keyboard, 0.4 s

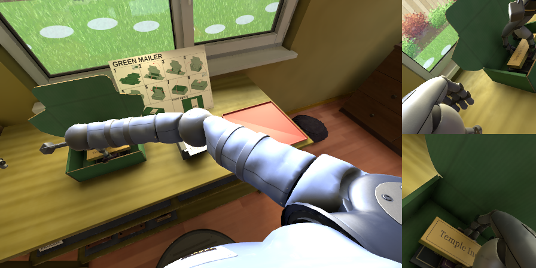R -369 533 351, -1 100 1, -36 -1 93, 52, tips 15 12 124, 24 79 125, 6 79 125, -10 41 59, -21 40 54. L -600 435 196, 4 98 21, -16 21 -96, 36, tips 15 -21 125, 21 -72 126, 4 -72 126, -13 -73 121, -28 -76 110. Base. Head -20 52. Camera 589, 0 78 62, 100 0 0

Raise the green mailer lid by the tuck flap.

R> r29 x1 ring 0 -1 4 little 0 0 3 L> x1
